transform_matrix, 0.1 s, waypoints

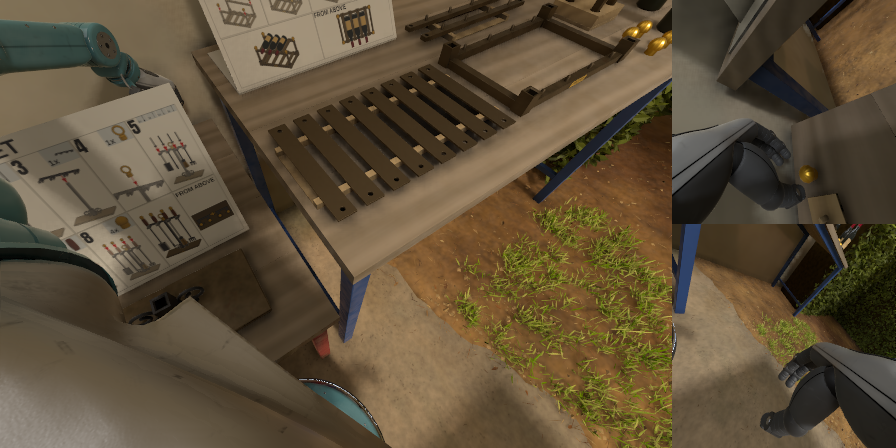R 100 -419 470, -1 0 -100, 100 -1 -1, 50, tips 15 14 125, 21 80 125, 4 79 125. L 484 720 691, -20 16 -97, -97 -17 17, 40, tips 15 -19 124, 21 -75 125, 4 -75 125. Base. Head 33 59. Camera 217 37 1151, 44 28 -85, 54 -84 0
right matrix: 0.006 1.000 -0.007 0.100 1.000 -0.006 0.002 -0.419 0.002 -0.007 -1.000 0.470; gripper: 0.050; thumb: 0.015 0.014 0.125; index: 0.021 0.080 0.125; middle: 0.004 0.079 0.125
left matrix: 0.139 -0.971 -0.197 0.484 -0.971 -0.172 0.164 0.720 -0.193 0.169 -0.967 0.691; gripper: 0.040; thumb: 0.015 -0.019 0.124; index: 0.021 -0.075 0.125; middle: 0.004 -0.075 0.125
base: 0.000 0.000 0.000
head: 0.572 1.024

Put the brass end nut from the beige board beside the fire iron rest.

right matrix: 0.005 1.000 -0.003 0.099 1.000 -0.005 0.001 -0.419 0.001 -0.003 -1.000 0.471; index: 0.021 0.080 0.126
left matrix: 0.127 -0.971 -0.201 0.483 -0.973 -0.161 0.165 0.721 -0.192 0.175 -0.966 0.674; gripper: 0.041; thumb: 0.015 -0.020 0.125; index: 0.021 -0.074 0.126
base: 0.000 0.000 -0.001
